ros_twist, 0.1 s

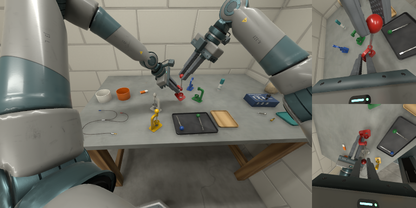R 599 196 1078, -15 45 -88, -60 -75 -29, 20. L 661 238 954, 53 -42 -73, -83 -40 -38, 14. Camera 128 49 1285, 65 42 -63, 54 -84 0

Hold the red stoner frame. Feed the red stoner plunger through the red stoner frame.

right_twist: {linear: {x: 0.000, y: 0.000, z: 0.000}, angular: {x: 0.00, y: 0.00, z: 0.00}}
right_gripper: {position: 0.000}
left_twist: {linear: {x: 0.000, y: 0.000, z: 0.000}, angular: {x: 0.00, y: 0.00, z: 0.00}}
left_gripper: {position: 0.000}
